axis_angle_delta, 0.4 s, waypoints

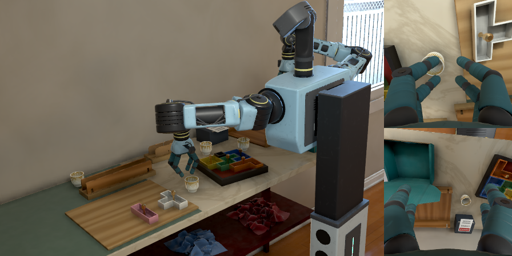R 337 -319 300, 0 0 -100, 0 100 0, 112, tips 19 -66 131, 19 66 131, -19 66 131, -19 -66 131. L 396 265 104, 0 -2 -100, 28 96 -2, 26, tips 19 21 131, 19 -21 131, -19 -21 131, -19 21 131. Base. Camera -835 1349 872, 69 -64 -34, -69 -72 -6

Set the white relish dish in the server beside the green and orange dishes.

right position: 0.0 0.0 0.0; rotation: -0.96 -0.27 -0.03 0.1
left position: -0.6 8.4 -0.1; rotation: 0.10 0.01 0.99 11.8; index: 0.0 0.0 0.0; middle: 0.0 0.0 0.0; ring: 0.0 -0.1 0.0
base: 0.0 0.0 0.0
